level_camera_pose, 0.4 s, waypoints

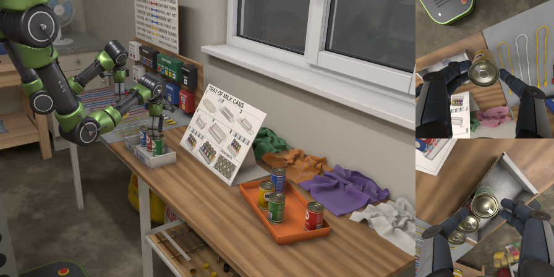R -199 732 1667, 0 100 0, -19 0 -98, 56, tips 0 -38 146, 12 36 146, -12 36 146. L -371 637 1814, 0 100 0, -13 0 99, 46, tips 0 32 145, 12 -31 146, -12 -32 146. Base. Camera 1638, 1 41 91, 100 -1 0
R450683667500600500481500402056t500500500i500500500m500500500 L407659703500600500487500599046t500500500i500500500m500500500 B500500500

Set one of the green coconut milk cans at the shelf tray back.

R446667630499600500473500404057 L435660671500600500509500600031t500484497i500513497m500514497
